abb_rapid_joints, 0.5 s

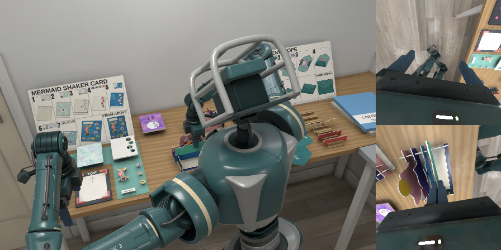R joints -61 137 49 119 100 -63 5, 390 -195 102, 0 -1 -100, -87 49 0, 2. L joints 129 84 -97 119 110 -115 88, 310 379 300, 1 0 -100, 75 -66 1, 110. Torso joints 406. Base. Camera -359 585 1005, 57 -56 -60, -72 -69 -4
T_ROB_R: MoveAbsJ [-61.0,136.8,48.7,119.0,99.8,-63.2,4.8], vmax, fine, tool0;
T_ROB_R: g_MoveTo 1.5;
T_ROB_L: MoveAbsJ [129.1,84.3,-96.7,119.4,110.3,-115.4,88.3], vmax, fine, tool0;
T_ROB_L: g_MoveTo 110.0;
Set_torso [406.1];
Set_base [0.0,0.0,0.0];

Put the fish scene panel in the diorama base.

T_ROB_R: MoveAbsJ [-62.3,137.1,48.0,118.9,98.1,-61.7,5.6], vmax, fine, tool0;
T_ROB_R: g_MoveTo 0.2;
Set_base [-0.1,0.1,0.0];
